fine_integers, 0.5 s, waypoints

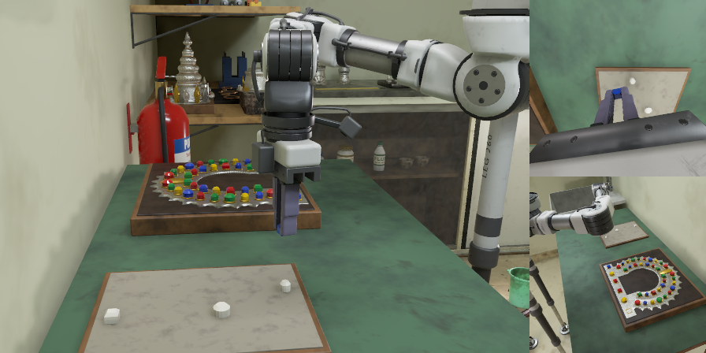R 590 81 98, 1 0 -100, -18 98 0, 15. Base. Camera 743 754 364, -17 -94 -28, -98 18 1
58994,8109,9799,-2772,31181,58,1481,0,0,0

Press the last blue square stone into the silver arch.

55484,-10958,9833,-1319,31314,-70,16,-5,-2,1
